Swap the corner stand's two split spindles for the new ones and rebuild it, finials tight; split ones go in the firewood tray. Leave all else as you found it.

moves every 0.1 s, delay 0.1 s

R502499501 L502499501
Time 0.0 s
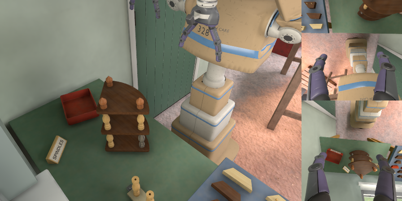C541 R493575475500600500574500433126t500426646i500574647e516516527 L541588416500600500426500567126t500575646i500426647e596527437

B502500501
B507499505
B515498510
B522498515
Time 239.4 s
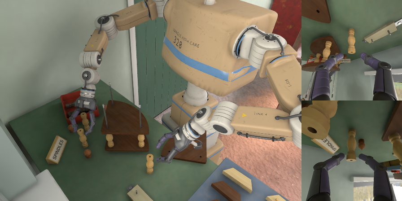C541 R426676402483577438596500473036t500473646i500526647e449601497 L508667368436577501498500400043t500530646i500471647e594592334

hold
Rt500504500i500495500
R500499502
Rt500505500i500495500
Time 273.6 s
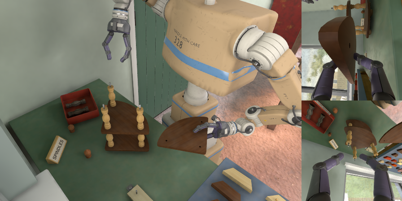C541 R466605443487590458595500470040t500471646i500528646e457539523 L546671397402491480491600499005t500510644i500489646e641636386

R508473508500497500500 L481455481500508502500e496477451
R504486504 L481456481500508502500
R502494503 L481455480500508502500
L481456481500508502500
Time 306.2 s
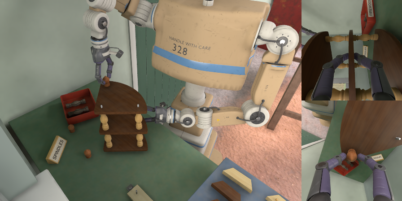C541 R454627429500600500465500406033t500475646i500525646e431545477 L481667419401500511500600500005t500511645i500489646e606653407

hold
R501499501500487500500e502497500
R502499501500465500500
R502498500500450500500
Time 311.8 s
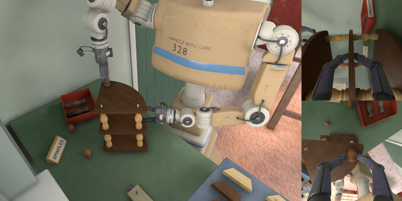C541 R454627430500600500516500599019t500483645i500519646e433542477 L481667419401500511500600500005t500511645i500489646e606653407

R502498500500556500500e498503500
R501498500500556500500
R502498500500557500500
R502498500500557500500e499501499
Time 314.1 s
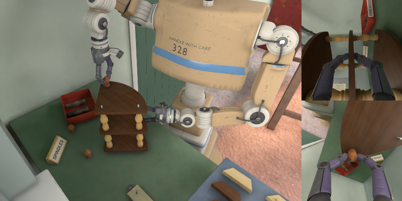C541 R454627429500600500466500406021t500482645i500520646e431545477 L481667419401500511500600500005t500511645i500489646e606654407

Rt500496500i500504500
hold
Ri500502500
Rt500497500
Ri500501500
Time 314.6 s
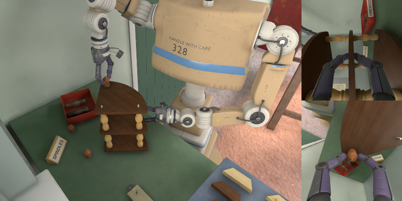C541 R454627429500600500466500406029t500478645i500523646e431545477 L481667419401500511500600500005t500511645i500489646e606654407

R501498500500488500500t500497501e503496499
R501498500500465500500i500501501
R502498501500449500500
R502499501500444500500
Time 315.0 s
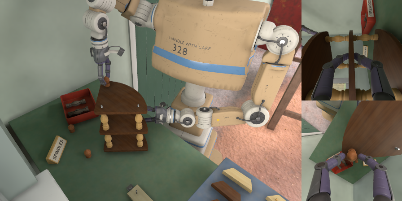C541 R454627429500600500519500402033t500475646i500525647e432544477 L481667419401500511500600500005t500511645i500489646e606654407

R502499501499444500500e502497500
R501499500499444500500
R501498500500443500500
R502498501500444500500e503497499
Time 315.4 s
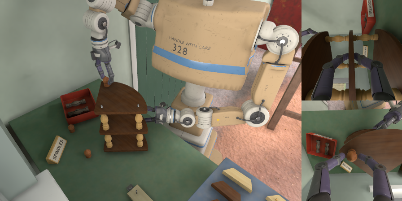C541 R454627429501600500585500447033t500475646i500525647e432543477 L481667419401500511500600500005t500511645i500489646e606653407

R502498501500443500500
R502498501500442500500
R501499500499444500500e503497499
R501499500499443500500
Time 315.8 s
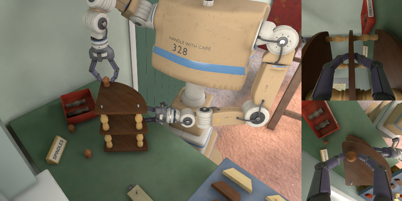C541 R454627429501600500598499518033t500475646i500525647e433541477 L481667419401500511500600500005t500511645i500489646e606654407

R502498501500443500500
R502498501500444500500
R502499501499444500500e503497499
R501499501499443500500
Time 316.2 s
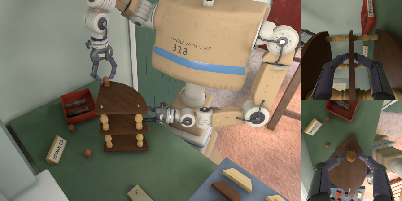C541 R454627429501600500553499585033t500475646i500525647e434540478 L481667419401500511500600500005t500511645i500489646e606653407

R501498500500442500500
R501498500500444500500
R502499501499444500500
R502499501499443500500
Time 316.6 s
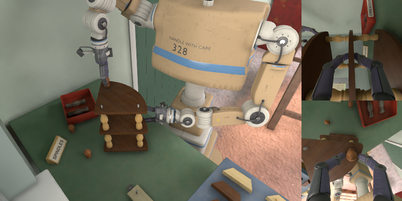C541 R454627429500600500472500596033t500475646i500525647e435540478 L481667419401500511500600500005t500511645i500489646e606653407

R502498501499443500500
R501498500500443500500
R501498500500442500500
R502499501500444500500
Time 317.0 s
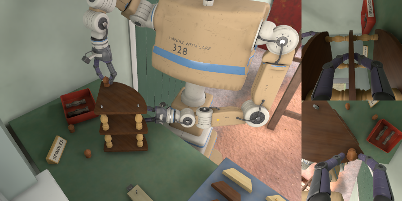C541 R454627429500600500409500542033t500475646i500525647e435540477 L481667419401500511500600500005t500511645i500489646e606653407

R502499501499444500500
R501498501499443500500
R501498500500455500500e503497500
R502499500500477500500
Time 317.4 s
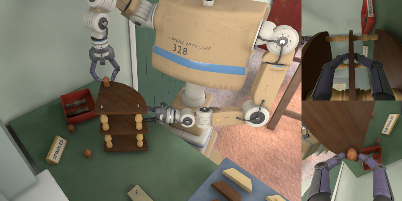C541 R454627429500600500407500464033t500475646i500525647e435539478 L481667419401500511500600500005t500511645i500489646e606654407

R502499500
hold
R501498501
hold
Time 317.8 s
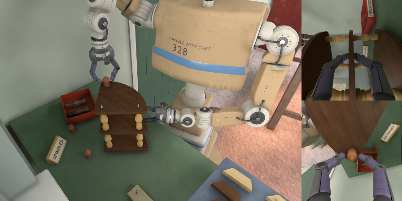C541 R454627429500600500407500463033t500475646i500525647e435539478 L481667419401500511500600500005t500511645i500489646e606654407

hold
R502499501
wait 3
R501498500t500506500i500494500
R501498499
Rt500506500i500494500
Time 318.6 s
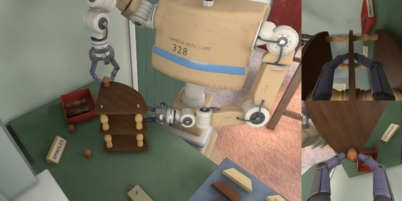C541 R454627429500600500407500463026t500479646i500521647e435539478 L481667419401500511500600500005t500511645i500489646e606654407

R501499500500504500500t500506500i500494500
R501499501500523500500t500513495i500482493
R502499501500543500500t500524488i500465481
R502499500500554501500t500533480i500454468e499501497
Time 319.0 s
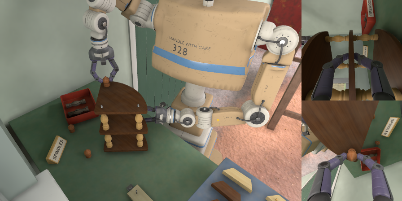C541 R454627429500600500400500495021t500482646i500519647e435540478 L481667419401500511500600500005t500511645i500489646e606654407

R501498500501556501500i500455470
R502498501500556500500t500532482i500454470
R502498501500556500500e498502500
R501498501500556500500
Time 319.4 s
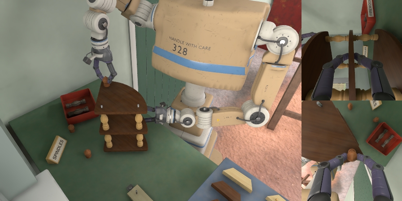C541 R454627429500600500435500576019t500482645i500519646e434541477 L481667419401500511500600500005t500511645i500489646e606653407

R502498500500556500500
R502498501500557500500
R502498501500556500500e500501499
R502498500500556500500
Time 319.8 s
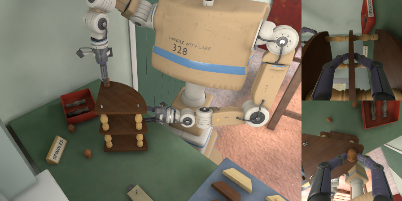C541 R454627429500600500503500600019t500482645i500519646e433542477 L481667419401500511500600500005t500511645i500489646e606653407

R502497500501556500500
R502497500500556500500
R502498500500556501500e500501499
R502498500500556500500 Lt500471482i500543467
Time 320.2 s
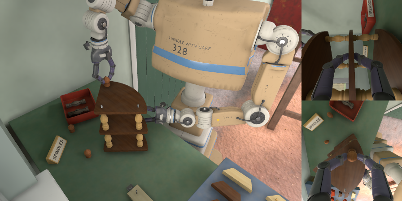C541 R454627429500600500575500566019t500483645i500519646e433543477 L481667419401500511500600500005t500511645i500489646e606654407

R502497500500556500500
R501498500500557500500e499501499
R501498500500557500500
R502497500500556500500
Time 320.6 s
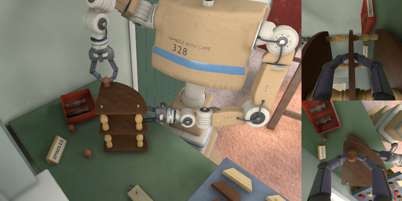C541 R454627429500600500599500490019t500483645i500519646e432544477 L481667419401500511500600500005t500511645i500489645e606653407

R502497501501554500500
R502498500501542500500
R501498500500528500500e502498499
R501498500500521501500
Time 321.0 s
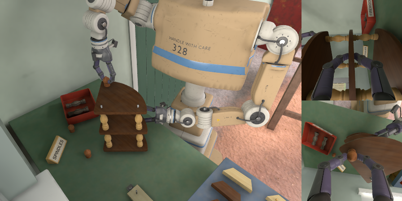C541 R454627429501600500576500435019t500482645i500518646e431545477 L481667419401500511500600500005t500511645i500489645e606653407

R502498500500493500500
hold
hold
L502498500
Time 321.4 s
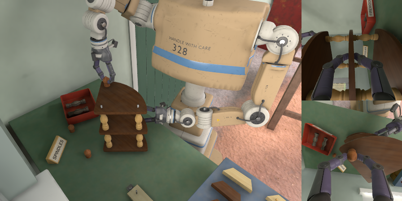C541 R454627429501600500579499439019t500482645i500518646e431544477 L481667419401500511500600500005t500511645i500489645e606653407

hold
R502498501500502501500
R502498501500507501500
R502498501500511500500e503496500
R502498501500513500500
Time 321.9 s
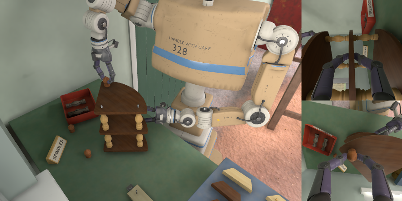C541 R454627429501600500574500432019t500482645i500518646e432544477 L481667419401500511500600500005t500511645i500489645e606653407

R501498501500514500500
R501499500500499500500
L501499501
hold
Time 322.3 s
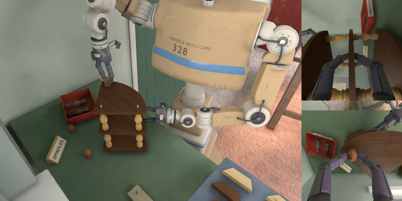C541 R454627429501600500571499429019t500483645i500518646e432544477 L481667418401500511500600500005t500511645i500489645e606653407

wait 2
Rt500527486i500459476
Rt500512496i500481493
Rt500499500i500501500
Rt500497500i500502500
Rt500496500i500504500
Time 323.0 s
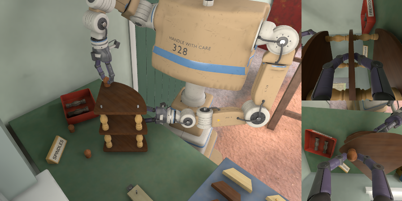C541 R454627429501600500571499430024t500480646i500521647e432544477 L481667419401500511500600500005t500511645i500489645e606653407

Rt500492500i500508500
Rt500492500i500508500
R502498501t500495500i500505500
hold
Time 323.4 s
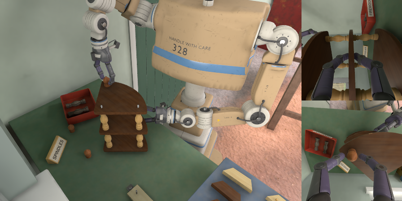C541 R454627429501600500571499429039t500472646i500528647e432544477 L481667419401500511500600500005t500511645i500489645e606653407

hold
Ri500499500
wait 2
R502488501
R501478500
R500474499500498500500
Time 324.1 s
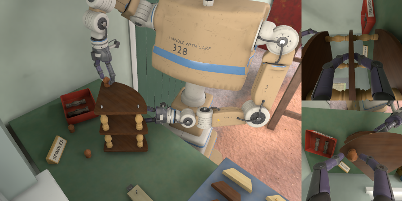C541 R454624429501600500571499430039t500472646i500527647e433542478 L481667419401500511500600500005t500511645i500489645e606653407

R498477496500496500500e511486502
R494487491500492500500e510489497
R489498486500486501500
R481510478500479501500
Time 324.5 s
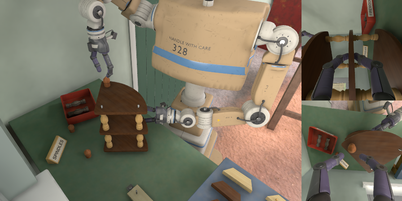C541 R452617426501600500577499436039t500472646i500527647e436538477 L481667419401500511500600500005t500511645i500489645e606654407

R475517471500473500500
R471522465499468500500
R468525462499465501500
R468527462498462501500e504521461
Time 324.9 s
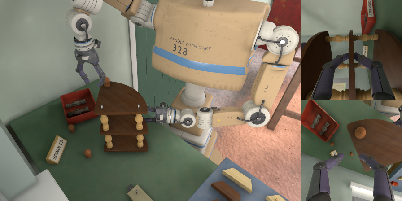C541 R441626413501600501596499473039t500472646i500527647e438543464 L481667419401500511500600500005t500511645i500489645e606654407

R471528463498462501500e504528462
R475534467498461501500e504534462
R482540470499460501500e506539463
R491545475499461501500e505542470
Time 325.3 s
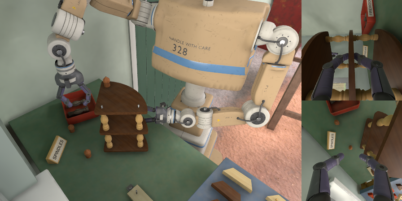C541 R429639398501600501596498529039t500472646i500527647e440556448 L481667419401500511500600500005t500511645i500489645e606653407

R499551480498460501500e505547473
R506554486498461501500e504543481
R511554490499463501500e507541483
R513552492499466501500e509541485
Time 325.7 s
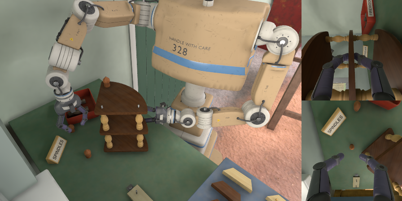C541 R428662390501600501564499577039t500472646i500527647e442574439 L481667419401500511500600500005t500511645i500489645e606654407

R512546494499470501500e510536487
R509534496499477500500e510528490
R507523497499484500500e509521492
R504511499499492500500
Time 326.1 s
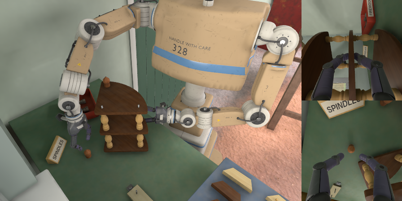C541 R432680387501600501529499596039t500472646i500527647e446586435 L481667419401500511500600500005t500511645i500489645e606654407

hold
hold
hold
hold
